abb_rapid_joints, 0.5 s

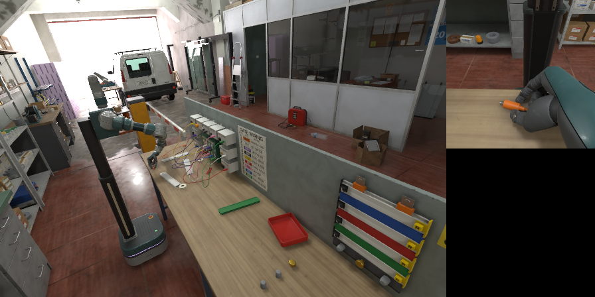R joints 66 14 -121 85 107 -84 -82, 270 -76 875, -14 -57 -81, -96 27 -2, 3, tips 15 35 124, 16 62 126, 6 43 74, -10 40 66, -21 39 59. Torso joints 867. Base. Camera 80 -1814 1763, 40 80 -44, 86 -49 -11
MoveAbsJ [66.3,13.8,-121.5,84.7,107.3,-83.5,-82.5], vmax, fine, tool0;
g_MoveTo 3.0;
Set_thumb [15.4,34.8,124.5];
Set_index [15.6,62.3,126.1];
Set_middle [6.5,43.4,74.4];
Set_ring [-9.8,39.9,66.3];
Set_little [-20.9,38.8,59.3];
Set_torso [867.1];
Set_base [0.0,0.0,0.0];

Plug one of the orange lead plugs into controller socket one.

MoveAbsJ [66.3,13.9,-121.6,84.6,107.0,-83.3,-82.5], vmax, fine, tool0;
g_MoveTo 0.0;
Set_thumb [16.2,46.4,120.4];
Set_index [17.6,50.1,121.9];
Set_middle [6.5,43.4,71.4];
Set_ring [-9.8,39.9,63.3];
Set_little [-20.9,38.8,57.3];
Set_base [0.2,-0.1,0.0];
